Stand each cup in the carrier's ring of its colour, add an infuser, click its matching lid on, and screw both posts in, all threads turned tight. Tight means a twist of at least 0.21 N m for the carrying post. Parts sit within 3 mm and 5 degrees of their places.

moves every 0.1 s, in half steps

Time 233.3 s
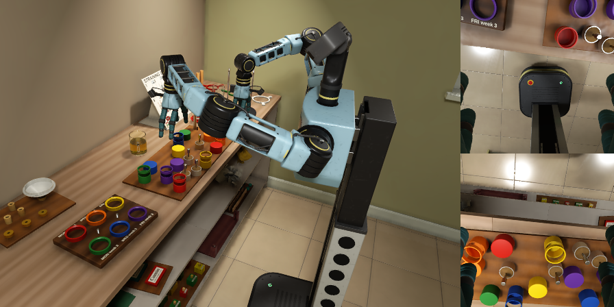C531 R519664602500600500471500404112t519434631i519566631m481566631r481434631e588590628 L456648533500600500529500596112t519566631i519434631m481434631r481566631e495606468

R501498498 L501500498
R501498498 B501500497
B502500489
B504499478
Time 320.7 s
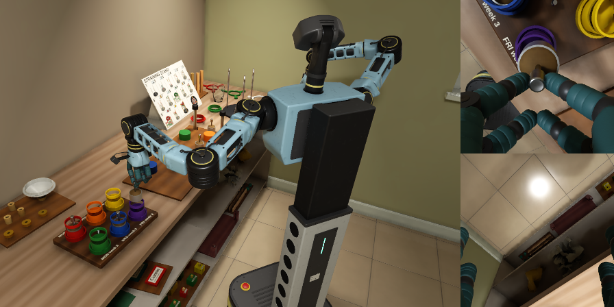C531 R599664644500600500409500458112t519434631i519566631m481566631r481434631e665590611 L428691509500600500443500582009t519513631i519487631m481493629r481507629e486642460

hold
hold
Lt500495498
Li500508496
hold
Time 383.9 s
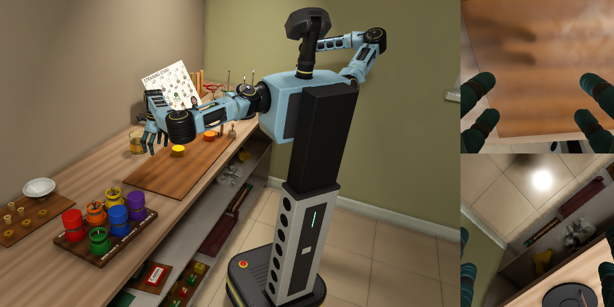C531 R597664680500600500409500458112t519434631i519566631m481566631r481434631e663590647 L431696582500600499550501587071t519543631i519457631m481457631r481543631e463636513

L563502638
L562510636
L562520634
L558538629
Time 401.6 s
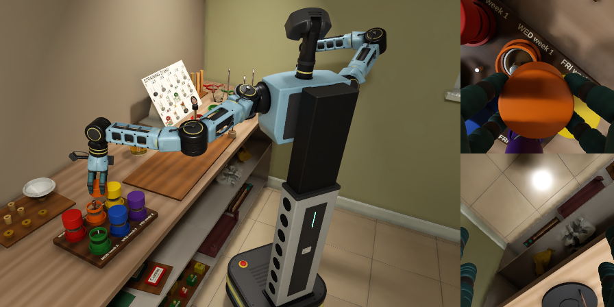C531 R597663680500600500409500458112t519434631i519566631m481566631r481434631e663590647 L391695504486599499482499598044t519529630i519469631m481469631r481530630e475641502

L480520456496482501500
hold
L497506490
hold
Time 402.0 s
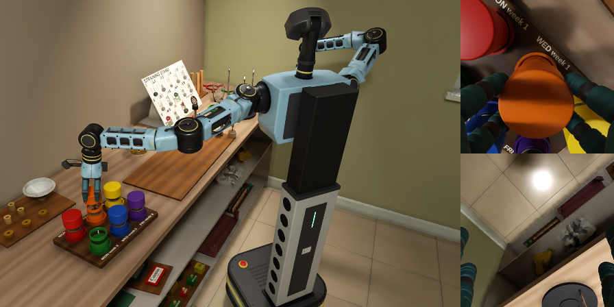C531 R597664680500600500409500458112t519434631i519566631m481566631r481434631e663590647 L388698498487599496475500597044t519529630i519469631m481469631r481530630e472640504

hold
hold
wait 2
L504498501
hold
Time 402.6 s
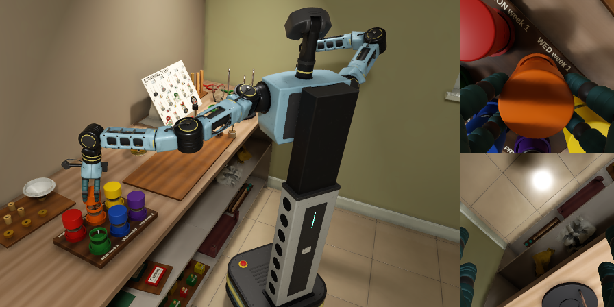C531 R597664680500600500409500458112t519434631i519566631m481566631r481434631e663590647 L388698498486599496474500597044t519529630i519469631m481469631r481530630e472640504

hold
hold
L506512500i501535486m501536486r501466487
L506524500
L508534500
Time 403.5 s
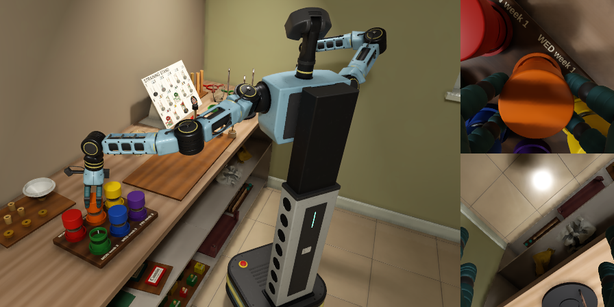C531 R597663680500600500409500458112t519434631i519566631m481566631r481434631e663590647 L389705498486599496474500597044t519529630i519469631m481469631r481530630e472642505

L502522499i501535486m501536485r501466487
L502520499i501535486m501536485r501466487
L502518499i501535486m501535486r501466487
L502518499i501535486m501535486r501466487
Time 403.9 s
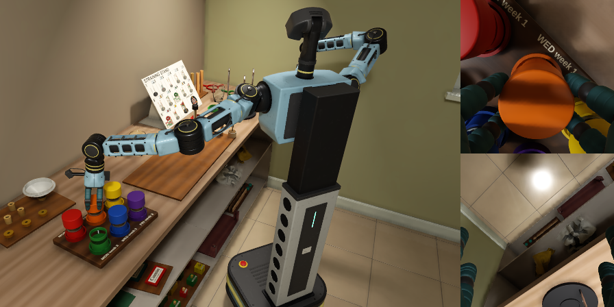C531 R597664680500600500409500458112t519434631i519566631m481566631r481434631e663590647 L389707499486599496474500597044t519529630i519469630m481470630r481530630e472643505

Li501535487m501535486r501466487
hold
hold
L501506498t500489498i500519496m500518496r500482496
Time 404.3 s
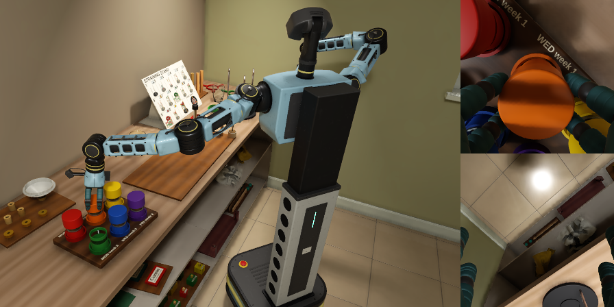C531 R598664680500600500409500458112t519434631i519566631m481566631r481434631e663590647 L389707499486599496474500597044t519529630i519469630m481470630r481529630e472643505

L501496498502500499500t500501500i500501500m500500501r500501500
L501486498t500502500i500498500m500498500r500502500
L501474498t500504500i500497500m500497500r500504500e507500494
L502450499t500508500i500492500m500492500r500508500
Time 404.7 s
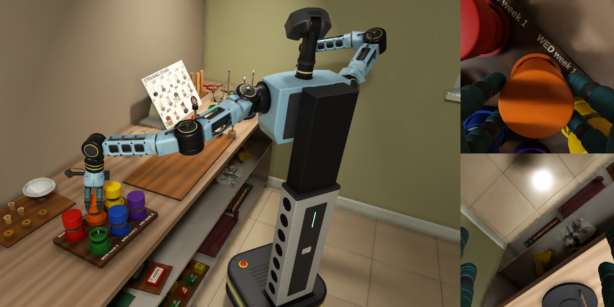C531 R597664680500600500409500458112t519434631i519566631m481566631r481434631e663590647 L389706498486599496475500597050t519532630i519466631m481466631r481533630e473642504

L502432499t499509500i500492500m500492500r500509500
L504432499t499506500i500495500m500495500r500506500
L504446499t500502501i500499500
L502466499t500500501
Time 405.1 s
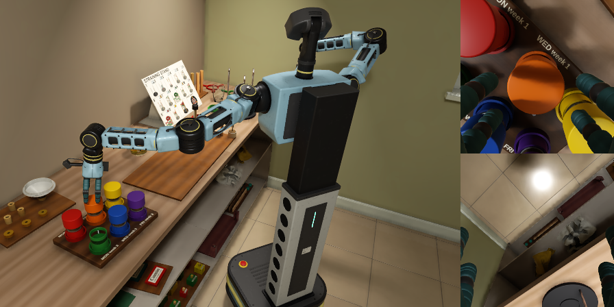C531 R597664680500600500409500458112t519434631i519566631m481566631r481434631e663590647 L389697498486599497474500597065t519540630i519460631m481460631r481540630e473640503

hold
hold
hold
Lr500500501
hold
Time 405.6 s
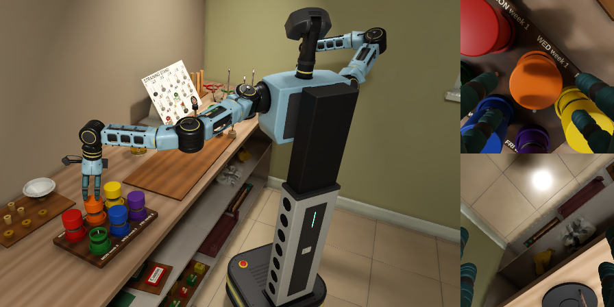C531 R597663680500600500409500458112t519434631i519566631m481566631r481434631e663590647 L389695498486599497474500597064t519540631i519460631m481460631r481540631e473639503

B499500499
B490499491
B475497477
B460495463
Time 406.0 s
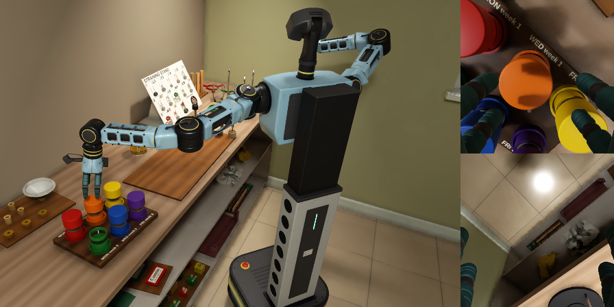C531 R604664675501600499408500462112t519434631i519566631m481566631r481434631e668590641 L388695502486599497479500598064t519540631i519460631m481460631r481540631e474639502

B453495457
B456495460
B468496471
B486498486
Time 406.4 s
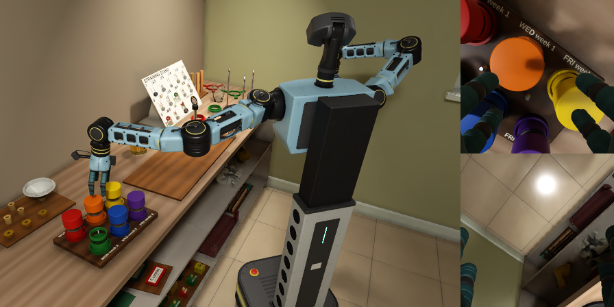C531 R626663655500600501404500471112t519434631i519566631m481566631r481434631e685590616 L394694505485599499488499599064t519540631i519460631m481460631r481540631e477639499

hold
hold
hold
hold
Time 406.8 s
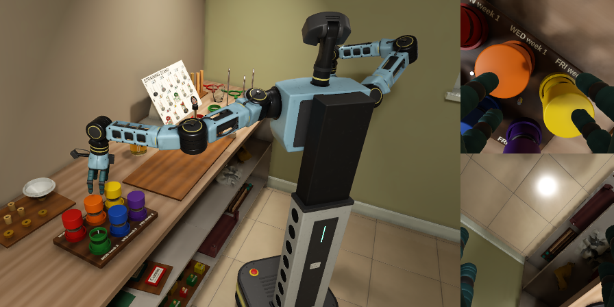C531 R623664658500600499404500471112t519434631i519566631m481566631r481434631e685590615 L392695508486599498488500599064t519540631i519460631m481460631r481540631e476639500

hold
hold
hold
hold
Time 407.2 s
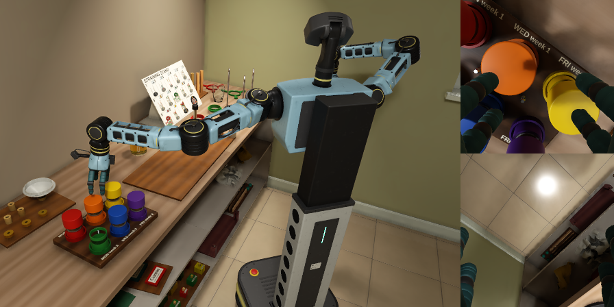C531 R624663657500600500404500471112t519434631i519566631m481566631r481434631e685590615 L392695507486599499488500599064t519540631i519460631m481460631r481540631e476639500

hold
hold
hold
L506484500t500493500i500507500m500507500r500493500
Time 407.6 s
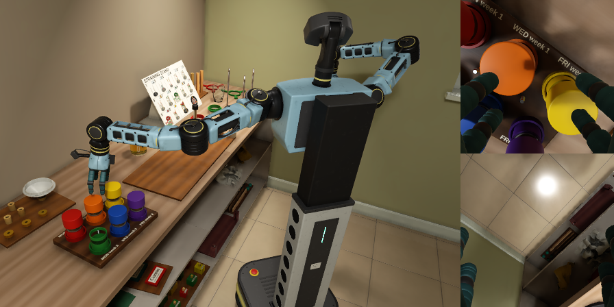C531 R624663657500600500404500471112t519434631i519566631m481566631r481434631e685590615 L392695507486599499488500599064t519540631i519460631m481460631r481540631e476639500

L509470510t500497500i500504500m500504500r500496500
L527450532t500490499i500516498m500517498r500484498
L547442558t500495500i500505500m500505500r500495500
L568444583t500495500i500505500m500504500r500495500e532500466
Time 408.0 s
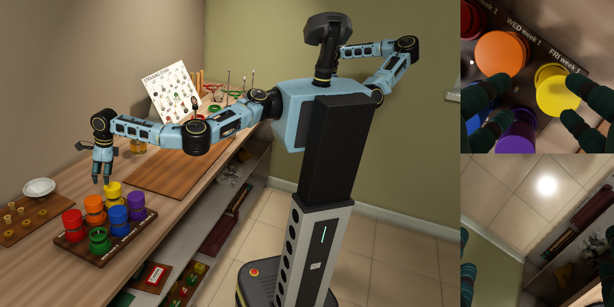C531 R624664657500600500404500471112t519434631i519566631m481566631r481434631e685590615 L396688512485599498488500599045t519531631i519470630m481471630r481530631e478638497

L584456601t500492499i500511499m500511499r500488498e529508471
L591472612t500499500i500500501m500501501r500499500e523512479
L594484617e519510485
L595492619i500496501m500495501e511510493
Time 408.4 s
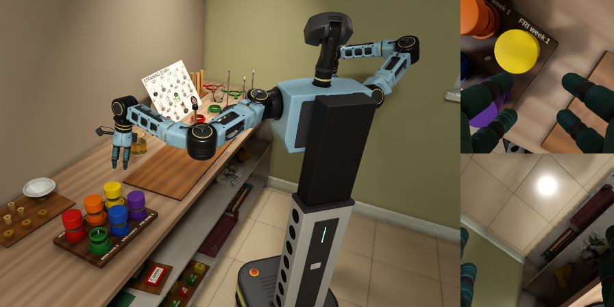C531 R624664657500600500404500471112t519434631i519566631m481566631r481434631e685590615 L409683530485599498488500599041t519529631i519472631m481473631r481527631e483639493

L597496621i500498500m500497500e504510499
L597498621e495506505
L597500621r500501500e485502514
L597500621e479500520
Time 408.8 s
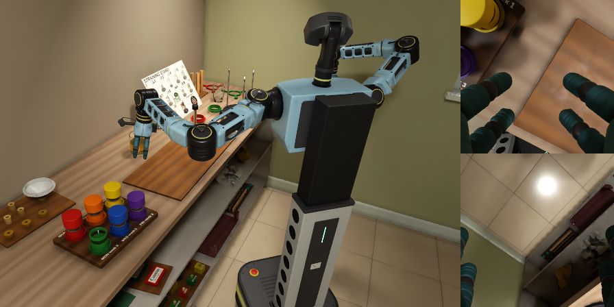C531 R624664657500600500404500471112t519434631i519566631m481566631r481434631e685590615 L424683549485599498488500599042t519529631i519471631m481471631r481529631e483640493

L597500621e471498529
L597500621e463492537
L597500621e455488548
L597500621e449484557
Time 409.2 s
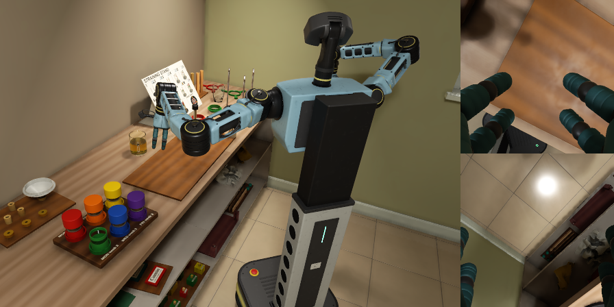C531 R624664657500600500404500471112t519434631i519566631m481566631r481434631e685590615 L438683568485599498488500599042t519529631i519471631m481471631r481529631e478639498

L597500621e444478569
L597500621e442472582
L597498621e442470597
L597498619
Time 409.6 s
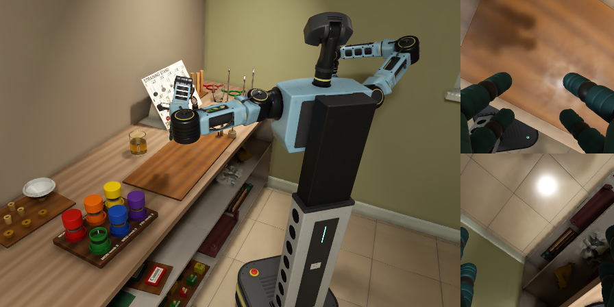C531 R624664657500600500404500471112t519434631i519566631m481566631r481434631e685590615 L452683587485599498488500599042t519529631i519471631m481471631r481529631e469635510

L595498619
L595500619
L597500621
L597500621
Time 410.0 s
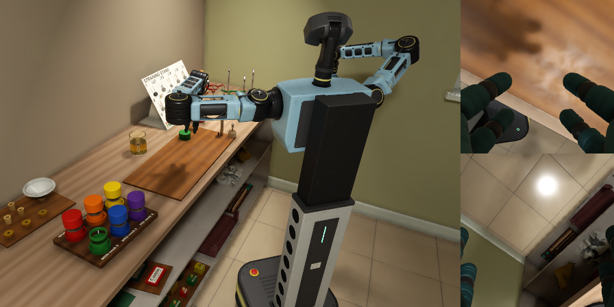C531 R624664657500600500404500471112t519434631i519566631m481566631r481434631e685590615 L467683605485599498488501599042t519529631i519471631m481471631r481529631e461629529

L597500621
L597500621
L597500621e520458654
L597498621e531466649
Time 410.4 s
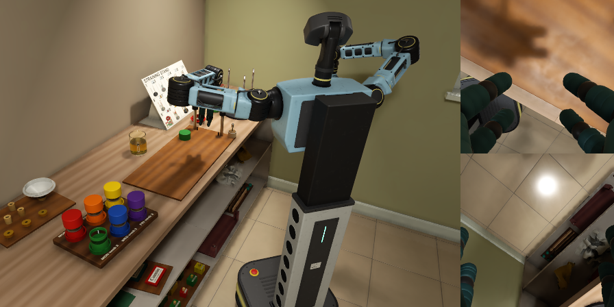C531 R624664657500600500404500471112t519434631i519566631m481566631r481434631e685590615 L481683624486599497488501599042t519529631i519471631m481471631r481529631e460622552

L597498621e545470647
L597498621
L597500621
L595502621
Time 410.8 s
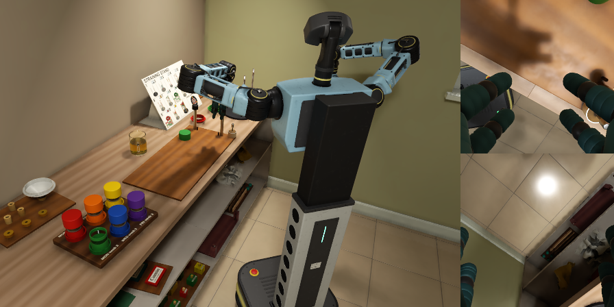C531 R624664657500600500404500471112t519434631i519566631m481566631r481434631e685590615 L495683643486599497488501599042t519529631i519471631m481471631r481529631e468618574

L595506621
L595514621
L594528617
L588550609
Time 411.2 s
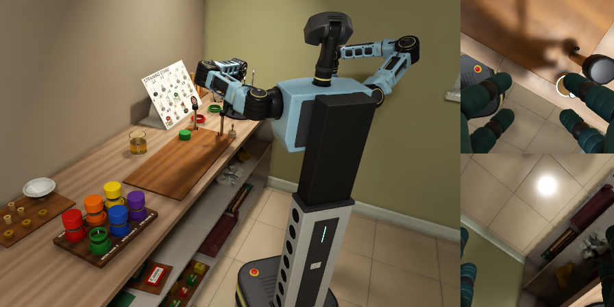C531 R624664657500600500404500471112t519434631i519566631m481566631r481434631e685590615 L508685660486599497488501599042t519529631i519471631m481471631r481529631e482620593

L578572597
L562596576
L544608556
L525598532
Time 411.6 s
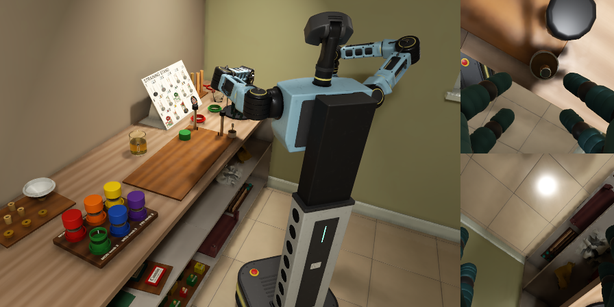C531 R625664658500600500404500471112t519434631i519566631m481566631r481434631e685590614 L519700674486599497488501599042t519529631i519471631m481471631r481529631e498628605

L512576515
L505546505
hold
hold
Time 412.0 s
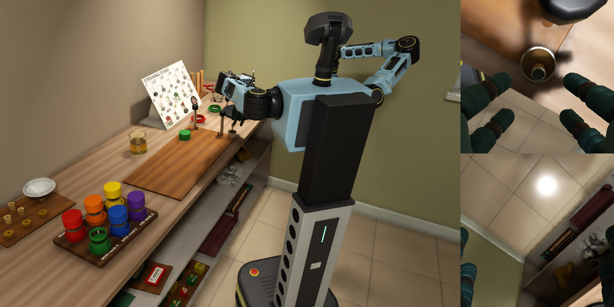C531 R624664657500600500404500471112t519434631i519566631m481566631r481434631e685590614 L520708676486599498488500599042t519529631i519471631m481471631r481529631e503633607

hold
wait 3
L497498497
L496498495
hold
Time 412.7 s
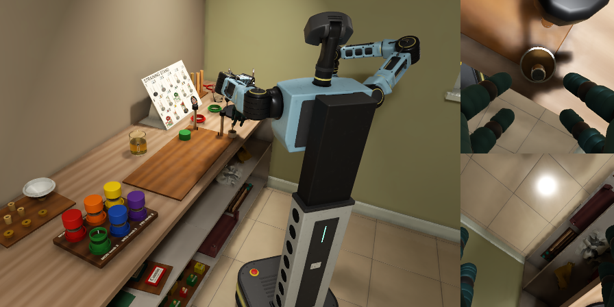C531 R625664657500600500404500471112t519434631i519566631m481566631r481434631e685590614 L520708676486599498488500599042t519529631i519471631m481471631r481529631e502634607

L496500495
hold
hold
hold
L498510499t500494500i500506500m500506500r500494500
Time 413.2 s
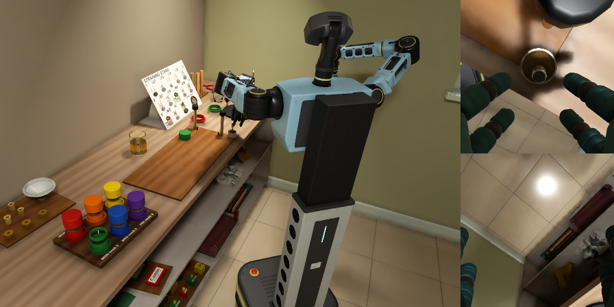C531 R624664657500600500404500471112t519434631i519566631m481566631r481434631e685590614 L520708675486599498488500599042t519529631i519471631m481471631r481529631e502634607

L498520501t500488500i500512500m500512500r500488500
L498530501t500488500i500512500m500512500r500488500
L499530498t500488500i500512500m500512500r500488500
L499522498t500497499i500504499m500505499r500496499
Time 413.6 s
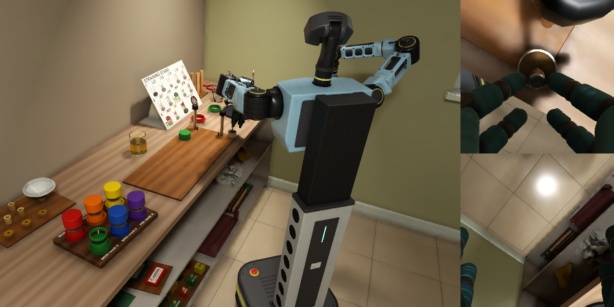C531 R624664657500600500404500471112t519434631i519566631m481566631r481434631e685590615 L520713676486599498488500599014t519514631i519484631m481484631r481515631e504636607

Lt500493497i500512496m500512496r500488496
Lt500498499i500503499m500503499r500497499
Lt500493498i500510496m500510496r500490496
Lt500488496i500517493m500515494r500486494
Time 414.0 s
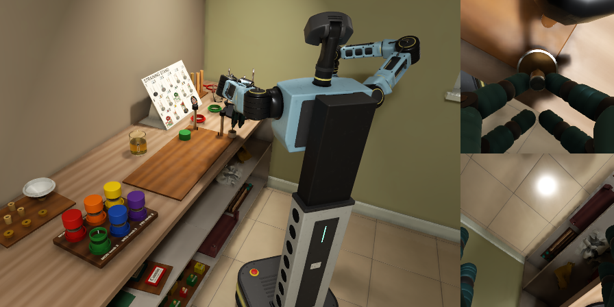C531 R625664657500600500404500471112t519434631i519566631m481566631r481434631e685590614 L520714676486599498488500599009t519512630i519487630m481493628r481507628e504637607

L499496496t500486495i500520491m500517492r500484492
L499484496i500520490m500513493
L499464496m500513493
L497428497500498500500i500521490
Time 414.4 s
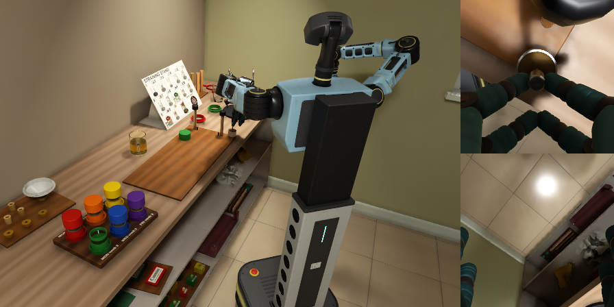C531 R624664657500600500404500471112t519434631i519566631m481566631r481434631e685590614 L520711676486599498488500599008t519511630i519488630m481495628r481506628e503636607

L499394496500496500500i500520491
L497366497500492500500
L495352491500490500500m500512494r500488494
L489346484500490500500
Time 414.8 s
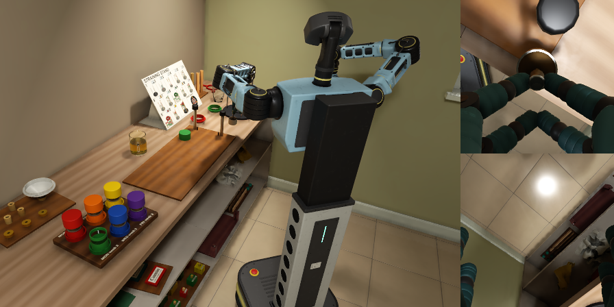C531 R624664657500600500404500471112t519434631i519566631m481566631r481434631e685590614 L519694676486599498485499599008t519511630i519488630m481495628r481506628e500627606

L482350472500490500500e471422479
L464374446498490501500t500489495i500519491m500511494r500489495
L444408418498488501500i500518491
L427446393498488499500m500510495
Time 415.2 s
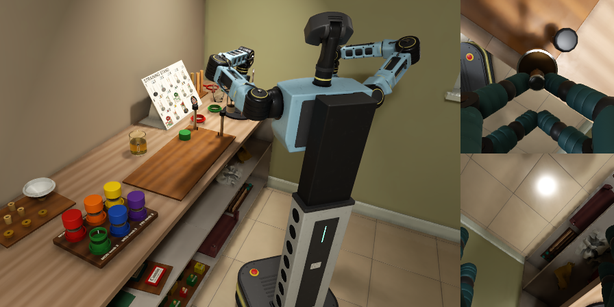C531 R625664657500600500404500471112t519434631i519566631m481566631r481434631e685590614 L515674670486599498480499598008t519511630i519488630m481495628r481506628e492615600

L417474378498488499500i500518492
L412490369498488499500
L411498365498488499500
L413500364498488501500
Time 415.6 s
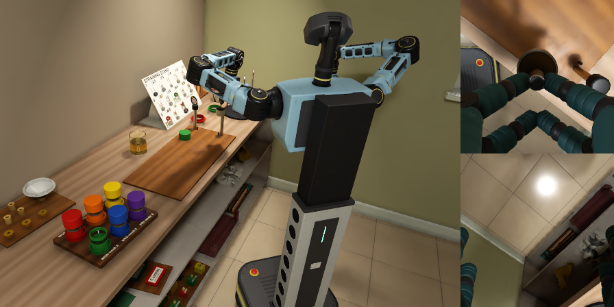C531 R624664657500600500404500471112t519434631i519566631m481566631r481434631e685590614 L501670648486599497473499596008t519511630i519487630m481495628r481506628e475613584

L413500364498488501500
L413500364498488501500
L415500364498488499500
L415502364498488499500
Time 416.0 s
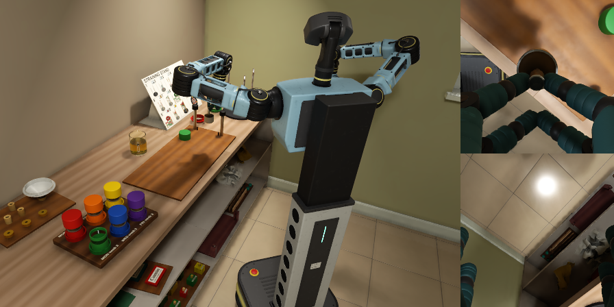C531 R624664657500600500404500471112t519434631i519566631m481566631r481434631e685590615 L487670628487599497467499594008t519511630i519487630m481495628r481506628e463616563

L417500363496488499500
L417502363496490501500t500490496i500517492m500509495r500490495
L417500363496488501500
L419500363498488501500
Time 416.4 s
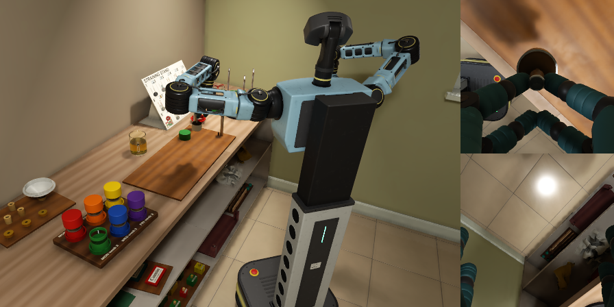C531 R624664657500600500404500471112t519434631i519566631m481566631r481434631e685590615 L474670607487599496462499592008t519511630i519487630m481494628r481506628e460623539

L421500362498488501500
L420500360498488501500e540566360
L422502360498490501500e553562367
L422502360498488501500e562546379
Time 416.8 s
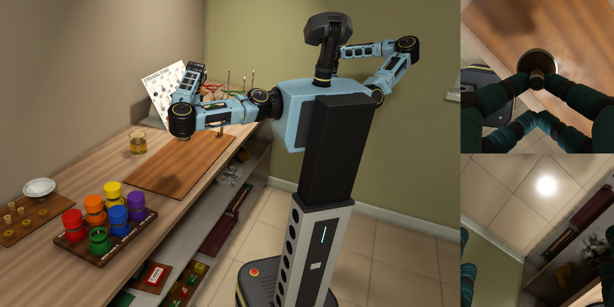C531 R624664657500600500404500471112t519434631i519566631m481566631r481434631e685590615 L464670588488599495457499590008t519511630i519487630m481494628r481506628e465633516

L425502361498488501500e570520383
L424500359496488501500e575492388
L423500357496488501500e580468397
L425498357496488501500e582448405
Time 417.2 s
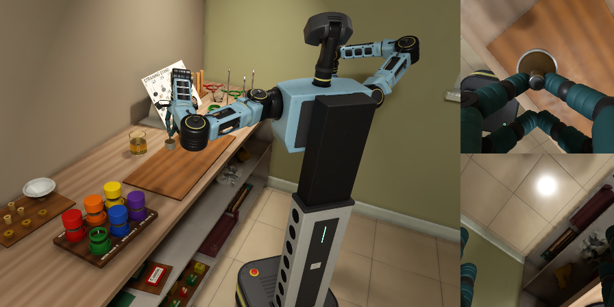C531 R624663657500600500404500471112t519434631i519566631m481566631r481434631e685590615 L450671564489599494451500587008t519511630i519487630m481494628r481506628e477635498

L425496355497488503500e585448417
L425496357499490502500
L425494357499490502500
L427498356499490502500
